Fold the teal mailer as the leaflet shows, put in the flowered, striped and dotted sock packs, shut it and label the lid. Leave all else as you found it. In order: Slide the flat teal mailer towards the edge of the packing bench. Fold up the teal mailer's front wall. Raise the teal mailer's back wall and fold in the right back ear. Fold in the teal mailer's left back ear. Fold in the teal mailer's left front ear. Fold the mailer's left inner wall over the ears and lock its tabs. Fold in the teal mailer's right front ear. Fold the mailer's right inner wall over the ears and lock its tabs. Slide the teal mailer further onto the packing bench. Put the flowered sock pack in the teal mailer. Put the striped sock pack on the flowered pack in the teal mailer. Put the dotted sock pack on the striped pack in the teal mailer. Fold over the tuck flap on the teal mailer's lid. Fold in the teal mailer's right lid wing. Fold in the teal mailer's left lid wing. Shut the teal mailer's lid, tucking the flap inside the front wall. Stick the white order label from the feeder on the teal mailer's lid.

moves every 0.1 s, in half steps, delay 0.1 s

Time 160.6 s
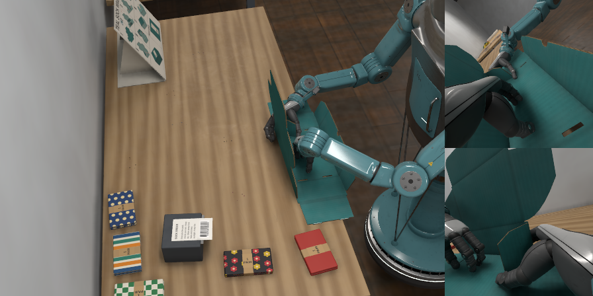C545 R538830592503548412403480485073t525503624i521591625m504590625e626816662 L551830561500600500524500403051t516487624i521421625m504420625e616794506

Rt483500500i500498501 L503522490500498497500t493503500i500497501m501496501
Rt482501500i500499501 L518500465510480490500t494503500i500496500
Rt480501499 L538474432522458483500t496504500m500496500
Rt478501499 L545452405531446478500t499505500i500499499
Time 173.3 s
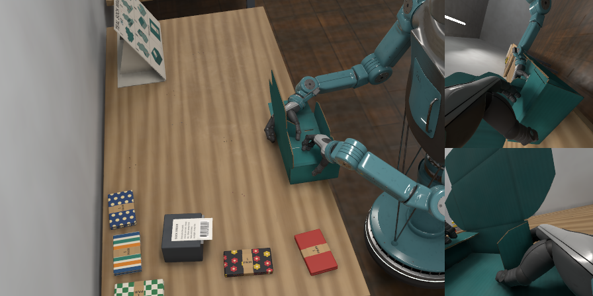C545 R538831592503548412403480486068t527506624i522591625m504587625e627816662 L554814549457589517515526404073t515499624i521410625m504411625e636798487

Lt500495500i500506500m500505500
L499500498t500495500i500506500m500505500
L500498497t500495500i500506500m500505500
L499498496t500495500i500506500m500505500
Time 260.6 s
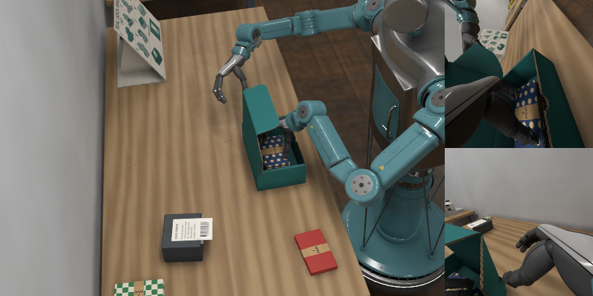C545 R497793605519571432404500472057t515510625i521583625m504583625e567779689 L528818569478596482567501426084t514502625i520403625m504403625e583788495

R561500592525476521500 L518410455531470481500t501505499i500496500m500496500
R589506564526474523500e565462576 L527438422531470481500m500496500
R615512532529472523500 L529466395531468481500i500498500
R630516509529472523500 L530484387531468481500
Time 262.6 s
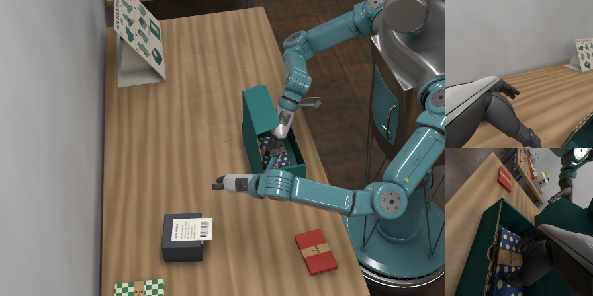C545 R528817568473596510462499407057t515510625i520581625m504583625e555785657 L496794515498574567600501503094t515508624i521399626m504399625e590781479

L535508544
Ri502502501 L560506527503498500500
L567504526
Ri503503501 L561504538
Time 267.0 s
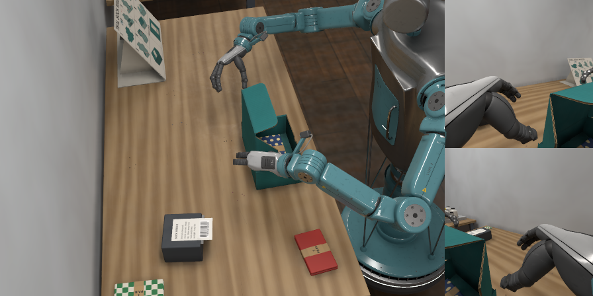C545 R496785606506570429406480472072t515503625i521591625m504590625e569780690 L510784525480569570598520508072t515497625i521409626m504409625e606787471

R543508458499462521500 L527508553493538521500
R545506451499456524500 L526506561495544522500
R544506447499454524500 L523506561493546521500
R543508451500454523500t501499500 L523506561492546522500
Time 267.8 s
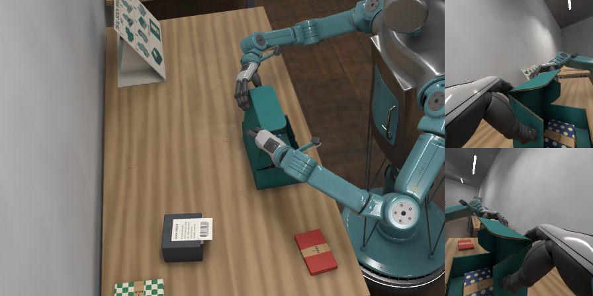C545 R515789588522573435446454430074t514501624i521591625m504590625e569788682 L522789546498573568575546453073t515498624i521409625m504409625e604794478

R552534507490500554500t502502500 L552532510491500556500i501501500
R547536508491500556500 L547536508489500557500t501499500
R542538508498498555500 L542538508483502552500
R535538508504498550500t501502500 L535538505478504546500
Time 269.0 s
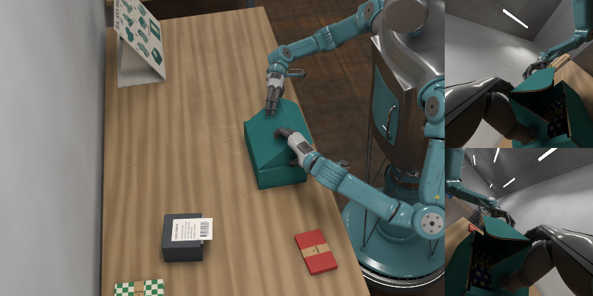C545 R527800590481572433483430430074t516502625i521591625m504590625e587798689 L535798548463577552540564434076t515498624i521408625m504407625e620800476

Rt499504500i500497500 L499456496449502446500t500502500i500498500
L505456493446490433500
L503462498459484436500
L502472506474482442500
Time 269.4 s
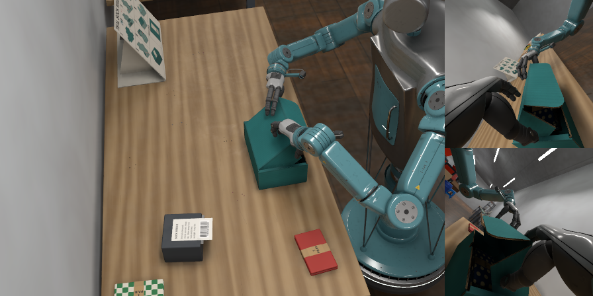C545 R527800590481572433483430430072t515504625i521591625m504590625e587798689 L536791546499598522560518422079t515500624i521406625m504406625e597783474

Rt499502500i500496500 L503478510484482444500
L503482513489480447500
L501486520497470451500
L500488526505458455500
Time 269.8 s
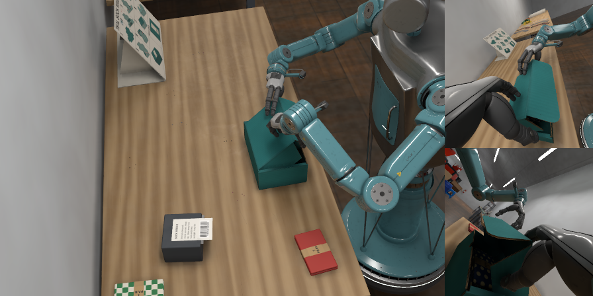C545 R527800590481572433483430430072t515504624i521591625m504590625e587798689 L538787548530594516570489430079t515500624i521406625m504406625e587776480

Ri500496501 L500490528509452457500
L500492536512448460500
Rt500501500 L501498556512438473500
L501504576505428491500
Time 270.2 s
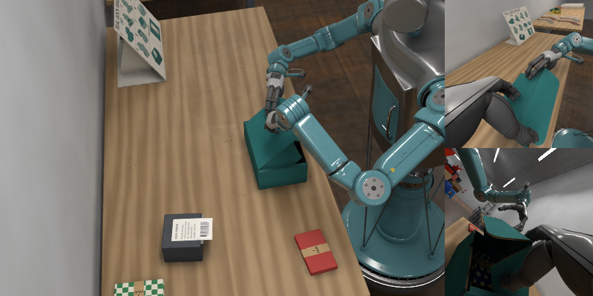C545 R527800590481572433483430430072t515503624i521591626m504590625e587798689 L538785555547580536585470457079t515500624i521406625m504406625e582775484

L502514586496426511500
L503518577492434522500
L502510547497462518500
L500502516501486507500
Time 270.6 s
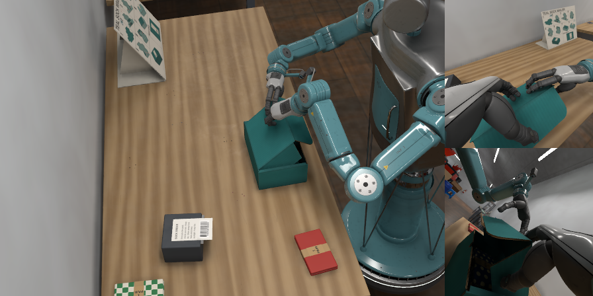C545 R527800590481572433483430430073t515503624i521591626m504590625e587798689 L538788573518584551597478503079t515500624i521406625m504406625e580779491

Ri500496500
hold
Lt500498500i500502500m500501500
L500506503498496507500t500492500i500508500m500507500
L501514507497490518500t500487500i500513500m500512500
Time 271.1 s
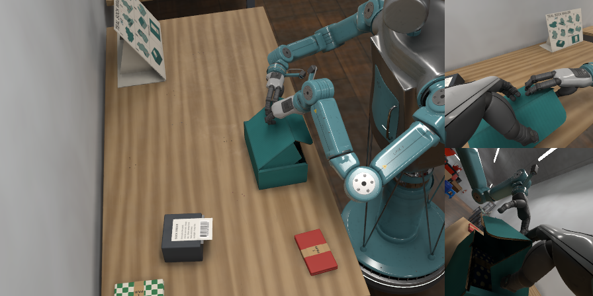C545 R527800590481572433483430430073t515503624i521591625m504590625e587798689 L538788573516584552598478504077t515499624i521407625m504407625e580780491

Rt501502500 L502518509495490529500t500487500i500513500m500512500
L502518503496496537500t500495500i500506500m500499500
L504518502495500542500t500496500i500504500
L503518500494502543500t500497500m500495500
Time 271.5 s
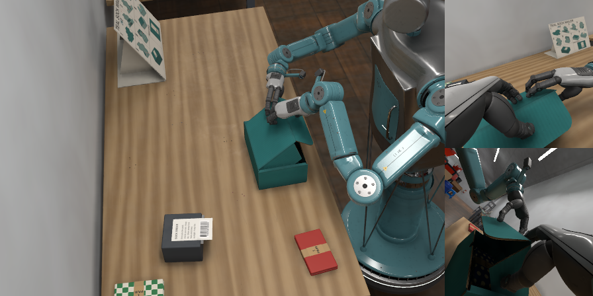C545 R527800590481572433483430430072t515503624i521589626m504590625e587798689 L537791574498587550599497510054t515487624i521420625m504416625e583783490

Ri500499500 L500516500492502545500t500494500i500504500m500506500
L498518497493502546500
L498520497495502548500i500503500m500507500
Ri501500500 L498520497494504551500t499496500i500504500m500505500
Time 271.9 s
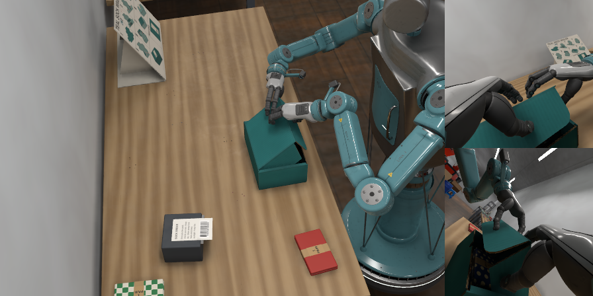C545 R527800590481572433483430430072t515503624i521589625m504590625e587798689 L536794574467583545594533507047t517483624i521424625m504418625e592791486

Rt501503501 L499516498497504538500t499502500i500498500
L500510500498502517500t498502500m500503500
R500500500i500501500 Lt498503500
Lt498501500
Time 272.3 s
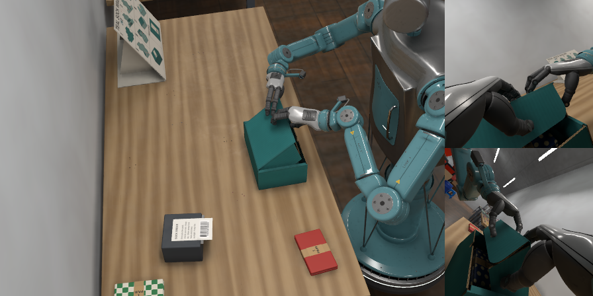C545 R527800590481572433483430430072t515503625i522589625m504590625e587798689 L536796573451575545585552505047t516484624i521423625m504421625e597795485

hold
R498496501506498501500t501498500i500504500m500503500 L499506498499500506500t498502500i500498500m500498500e505500496
R493482508522492498500 L504516499499500518500t498503500e525512493
R483466511539486497500t501497500 L513528500500502526500
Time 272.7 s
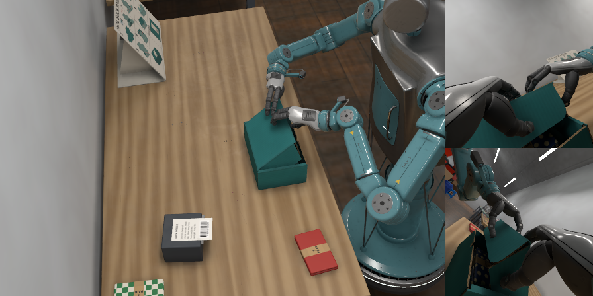C545 R527799591482574435484433428075t515502625i521592626m504592626e584795690 L536797573449574544583555504050t516486624i521421625m504421625e599796484

R463450509551480500500 L517536502500504528500t498501500
R453448509550482499500t500499500 L517536502500504523500
R463466524537500489500 L514530502502502509500
R481490541525520480500t499500500 L511520501503500490500t499498500i500501500
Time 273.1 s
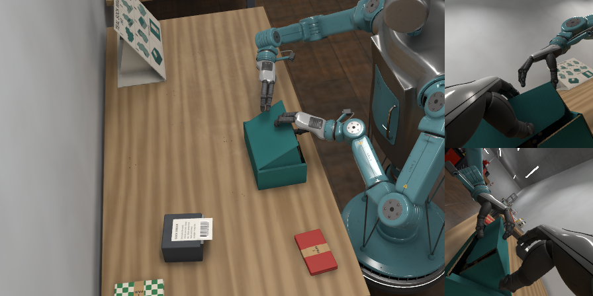C545 R521791593489590458493457410078t516500625i522594625m504593625e569784686 L538802574439565545573568503054t515488624i521419625m504418625e607800483

R489502550520532477500 L510508503504498463500t500492500i499504500m500503500e471486502
R487504551518534475500 L508502504503496439500t501487499i499508499m500505499e442472510
R486506550518534475500 L508504504502496429500t501486498i500508499m500506499e432466518
R486506550518532475500 L511510504502498435500t500504500i500497500m500502500e444470516
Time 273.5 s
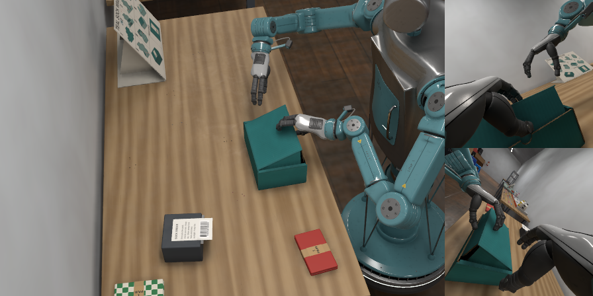C545 R518791605499597476467477408079t515500625i522594625m504593625e567776690 L541804574458578546589544506043t515480624i521425625m504418625e599796485

R489506547518530478500 L511520504502500455500m500503500
R490504542515526480500 L510526503502502473500
R491504533513522484500 L507526502502500483500
R494502525510516487500 L503520500500500487500
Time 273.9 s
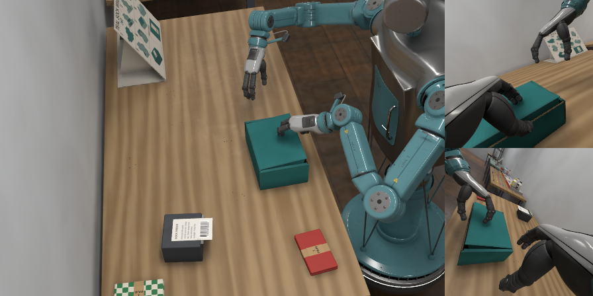C545 R516792615511599487447495416079t515500625i522594625m504593625e566772692 L544808575482586547598517507050t515485624i521420625m504419625e596795486

R497502512 L500512500m499503499
R498500504502502499500 L500506500500500497500
Lm499503500
hold
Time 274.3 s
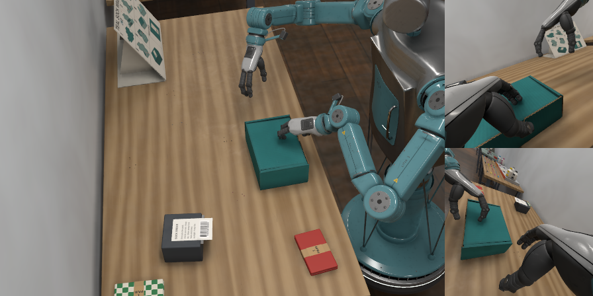C545 R515792617514598490442500419079t515500625i522594625m504593625e566772692 L544810575485587548599513507051t515486624i521420625m504420625e596795486

R500500500500500500500 L500502500
Lm500503500
hold
R502498499
hold
Lm499503500
hold
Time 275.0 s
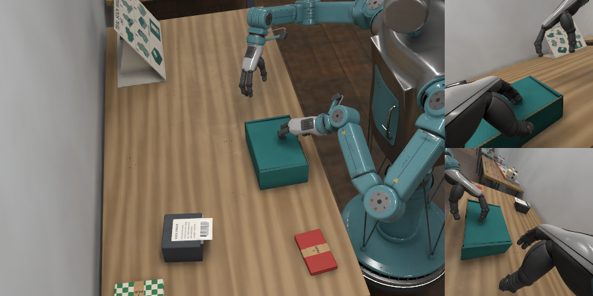C545 R516792617514598490442500419079t515500625i522594625m504593625e566771692 L544810575485587547599513507051t515486624i521420625m504420625e596795486

hold
R483508462504498505500t500502500i500496500m500496500 L500496500t500496500i500504500m500505500
R466516422506494508500t500508500i500491500m500491500 L500488500t500490500i500509500m500510500
R456520400506492511500t500510500i500488500m500488500 L499474498t500488500i500512500m500511500
R456520400507492512500t500510500i500489500m500488500 L498464491498500501500t501495500i500503500m500501500
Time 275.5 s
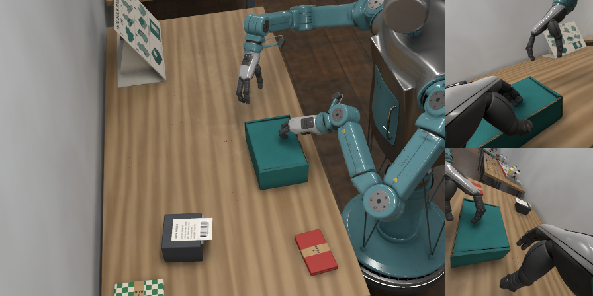C545 R510795604510599493445500417064t515506625i521586626m504585626e558773681 L544808575486587547599512507035t515478624i521428625m504429625e594794487

R457518404507492512500t500509500i500488500m500488500 L492460458494498512500t502483496i500510498m500506498
R459518407507492512500t500509500i500488500m500488500 L481462415489494522500t500498500i500503500m500503500e529462434
R463516415506494511500t500509500i500495500m500495500 L470470391487492528500t500491498i500507499m500504499e549456417
R470514430505494509500t500509500i500495500m500496500 L460480389485492530500t501482494i500513496m501508498
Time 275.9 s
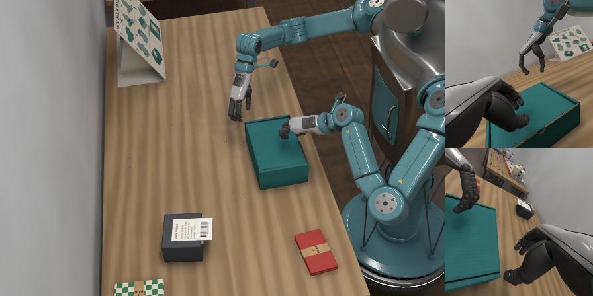C545 R501799585503600499450501414040t515517625i521572626m504572626e551773662 L540800560473587541596526509021t516470623i521434625m504433625e599787476

R480508459t500508499i499492499m500495499 L448496390484492531500t499504501i500498501m500500501
Rt500501500i500497500m500498500 L440506392484492531500
R499500498500500503500t500504499i500497499m500498499 L435512393484492531500t499514504
Rt500501500i500503500m500501500 L435514396484492531500m500498500e548482470
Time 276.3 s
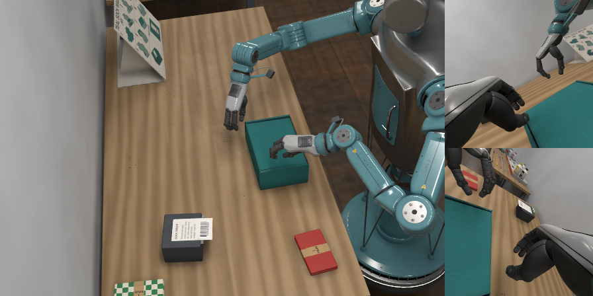C545 R499800580500600500451500413031t515523624i521568625m505569625e549772657 L527800537452583529588547510023t515472624i521433625m504433626e612782464

Rt500501500i500502500 L432518398484492531500e536490481
L430522402485492530500
L429528408485492530500
L430530412485492530500
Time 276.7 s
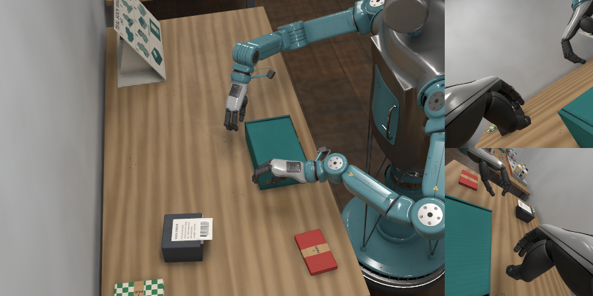C545 R499800580500600500451500413031t515524624i521570625m505569625e549772657 L512804516434573517575566508026t515474625i521433626m504433625e618782462

L431532417485492530500
L433530423486492527500e496556539
L440528431489492524500e490560549
L443522438489494524500
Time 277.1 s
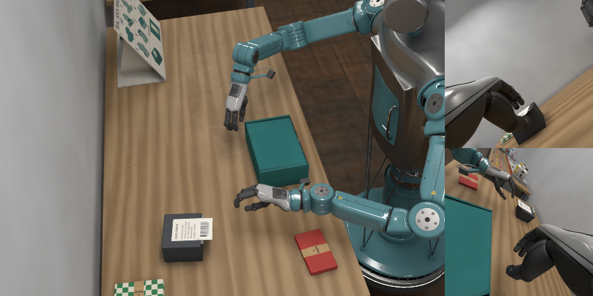C545 R499800580500600500451500413031t515524624i521570625m505569625e549772657 L498810499421560507561579504026t515474625i521433626m504433625e618793470

L455520449489494519500
L468524457492494512500e482540555
L471520464493494511500e473496511
L477510475495498509500e470478488
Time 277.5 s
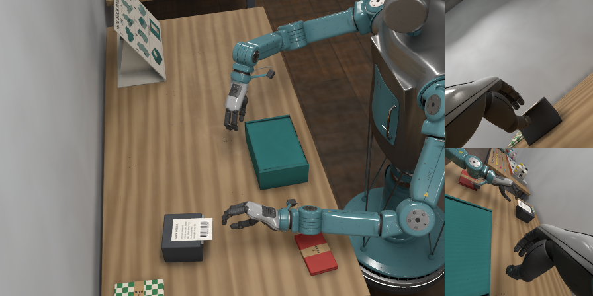C545 R499799580500600500451500413031t515524624i521570625m505569625e549772657 L490814489415552501552585502026t515474625i521433626m504432625e614801480

L487504487
hold
hold
hold
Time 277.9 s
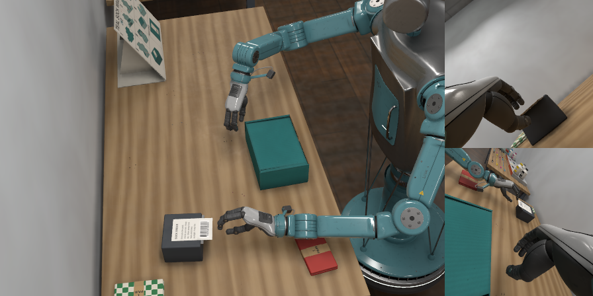C545 R499800580500600500451500413031t515524624i521570625m505569625e549772657 L488814488413550500550587500026t515474625i521433626m504432625e612799479

L474500500
L450500499
L446498500
L460500501
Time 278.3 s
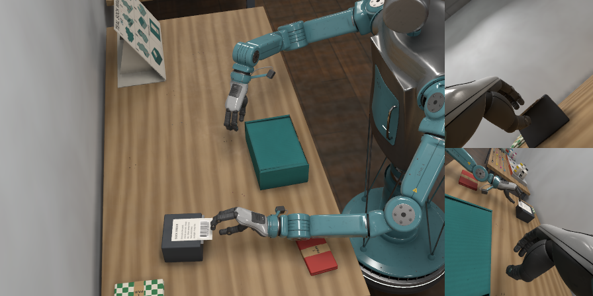C545 R499800580500600500451500413031t515524624i521570625m505569625e549772657 L480815487413550500550587500026t515474625i521433626m504432625e603796480

L476498499
L487498500
L494500499
hold
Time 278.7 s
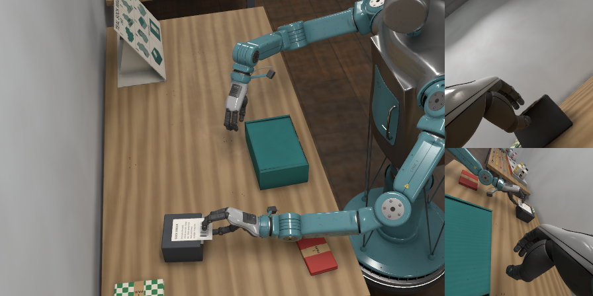C545 R499800580500600500451500413031t515524624i521570625m505569625e549772657 L477814487413550500550587500026t515474625i521433626m504432625e599794482

hold
hold
hold
L500502500
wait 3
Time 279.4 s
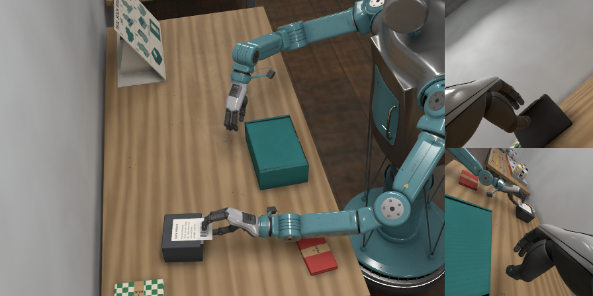C545 R499800580500600500451500413031t515524624i521570625m505569625e549772657 L477815487413550500550587500026t515474625i521433626m504432625e599794482

Lt500493500i500506500m500505500
hold
Li500506500m500505500
Lt500495500i500506500m500505500
Lt500495500i500506500m500505500
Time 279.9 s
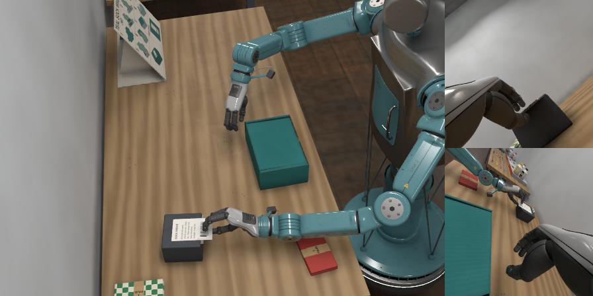C545 R499800580500600500451500413031t515524624i521570625m505569625e549772657 L477815487413550500550587500013t515467625i521440626m504438625e599794482

Lt500495500i500506500m500505500
Lt500495500i500507500m500505500
Lt500495500i500506500m500505500
Lt500494500i500503499m500505500
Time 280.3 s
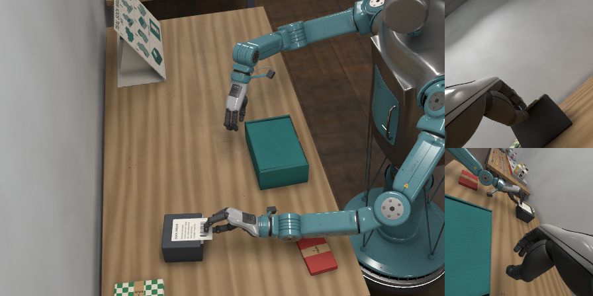C545 R499800580500600500451500413031t515524624i521570625m505569625e549772657 L477814487413550500550587500003t515462625i521445627m504444625e599794482

Lt500495499i500503499m500503500
Lt501490497i500509497m500502499
Lt502482493i499513495m500504497
Lt502477490i498515493m500505496
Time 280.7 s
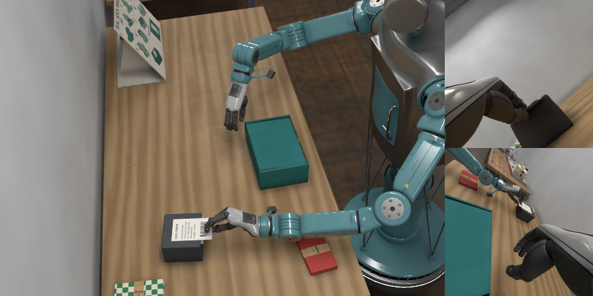C545 R499800580500600500451500413031t515524624i521570625m505569625e549772657 L477814487413550500550587501000t515461625i522448626m504446625e599794482

hold
hold
L500508497
R495500519500510500500 L500504497t504481492i503516493
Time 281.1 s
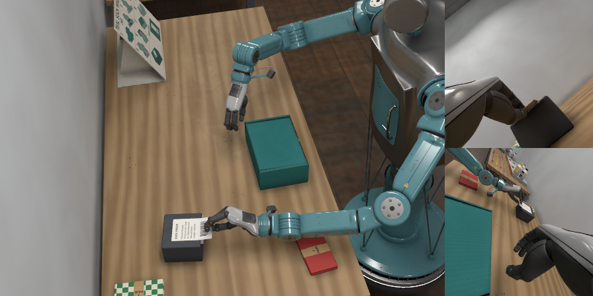C545 R499800580500600500451500413031t515524624i521570625m505569625e549772657 L477814488413549500549587500000t514459624i517448626m504447624e599794482

R490500554500528500500e510500548 L502496496
R487500580500538500500e518500565 L506480498500500503500
R489500583500538500500 L510460503499500511500
R492500560500528500500 L514436502499500521500t500481492i492512495m501504499
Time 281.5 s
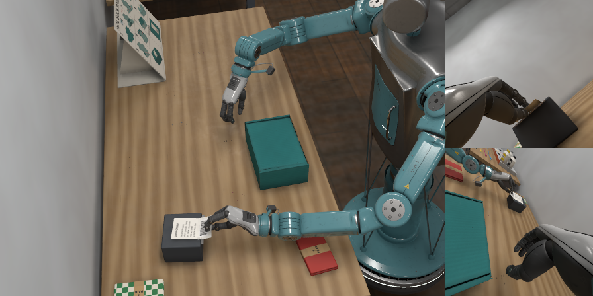C545 R496800594500600500433500426031t515524624i521570625m505570625e552772668 L478809487411546500546589500000t516459624i527452625m503445624e601794481

R495500529500514500500 L517424499500500526500m501507497
L519420498501500527500
L520422499500500526500t505482493e516502488
L516440500499500518500
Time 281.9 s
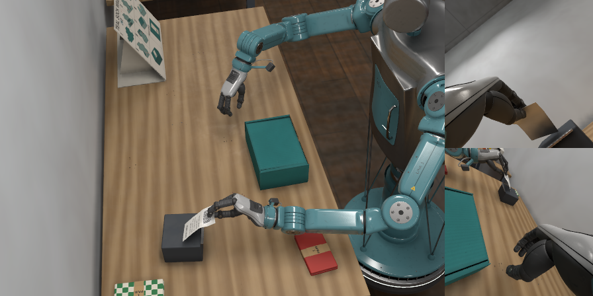C545 R496800598500600500428500431031t515524624i521570625m505570625e553773670 L481793487404529499529596500000t512458624i521450625m504445625e604794478

L508470501
hold
Lt507482493
hold
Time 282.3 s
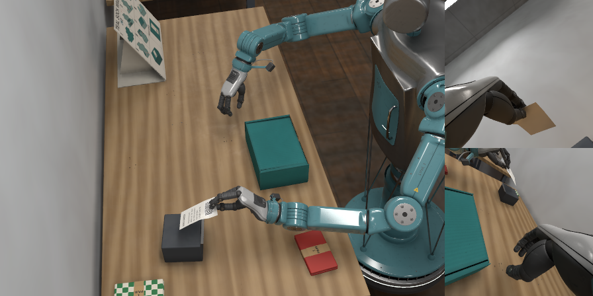C545 R496800597500600500428500430031t515524624i521570625m505570625e553773670 L482789487403526499526597500000t513458624i521450626m504445625e605794477

B499499501
B495493506
B487482515
B479469525
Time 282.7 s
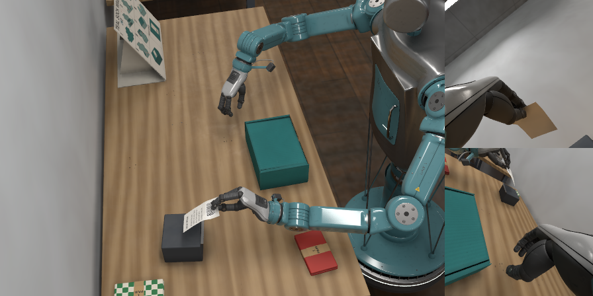C545 R497800597500600500430500429031t515524624i521570625m505570625e553773672 L486789487404526498526596501000t513458624i521450626m504445625e609794480

Lt508482492 B473460532
R501500502 B469455536
B469454537
B471457535
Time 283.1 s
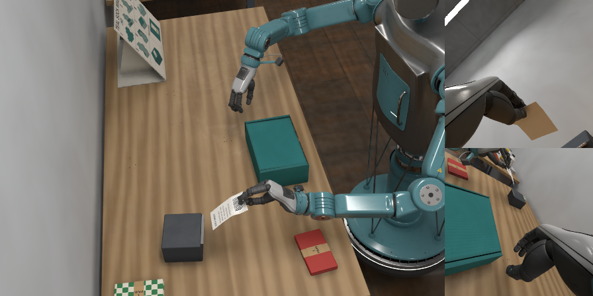C545 R507800602500600500438500422031t515524624i521570625m505570625e554773682 L507789492404526487526597504000t513458624i521450626m504446625e630794497

B476465529
B484477520
B493490509
hold
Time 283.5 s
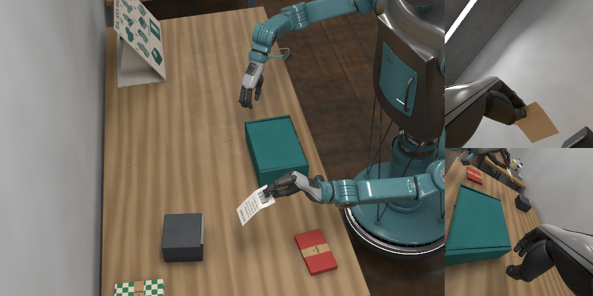C545 R512800606500600500443500418031t515524624i521570625m505570625e554773688 L520788495405526481526597505000t513458624i521450626m504446625e642794508

hold
Lt509482493
hold
hold
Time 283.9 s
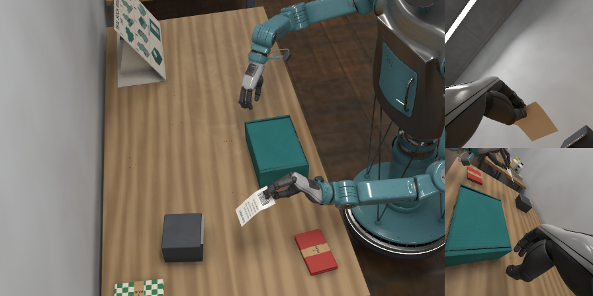C545 R512800605500600500443500418031t515524624i521570625m505570625e554773688 L519789495405526481526597505000t514458624i521450626m504446625e642794508

hold
R511500466500482500500 L510500548
R523500433500466500500 L520500596
R529500421500460500500 L526502620500502500500
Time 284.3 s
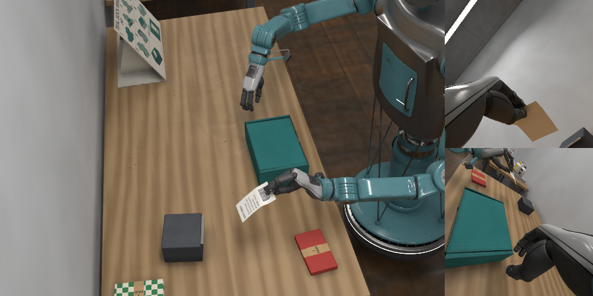C545 R514800599500600500453500412031t515524624i521570625m505570625e554773682 L521789504405526481526596505000t514458624i521450626m504446625e644800512

R525500432500464500500 L526500620
R516500459500478500500 L526500623
L526502625
L527502624498502501500
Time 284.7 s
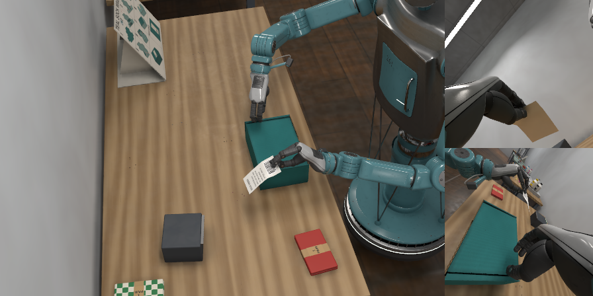C545 R517800589500600500468500405031t515524624i521570625m505570625e553772675 L526789526405526482526596505000t514458624i521450626m504446625e648809524

L526504623
R500500500500500500500 L525506618
L524508614
L522508608e502514544
